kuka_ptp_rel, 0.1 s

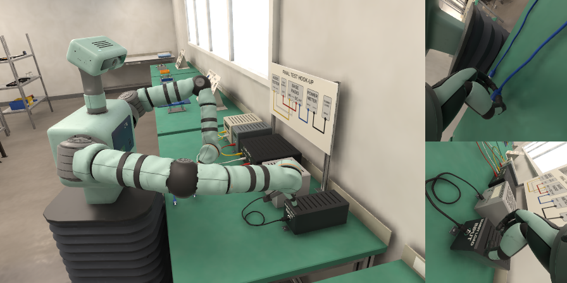R joints 85 37 -88 45 -55 55 73, 665 -118 977, 35 5 -93, 0 100 5, 16, tips 14 20 91, 14 59 92, 5 37 62. L joints 104 36 -132 109 -31 39 26, 300 81 871, 8 -22 -97, 97 26 2, 4, tips 14 -27 90, 15 -48 91, 6 -37 55. Torso joints 296. Base. Camera 465 -870 1553, -6 91 -42, 100 4 -7

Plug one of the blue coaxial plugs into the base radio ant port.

R: PTP_REL {A1 0.00, A2 -0.06, A3 0.00, A4 -0.11, A5 0.01, A6 0.05, A7 -0.06}
R: GRIP(15.3)
L: PTP_REL {A1 1.95, A2 1.29, A3 -0.72, A4 2.19, A5 1.20, A6 -2.91, A7 3.06}
L: GRIP(0.0)
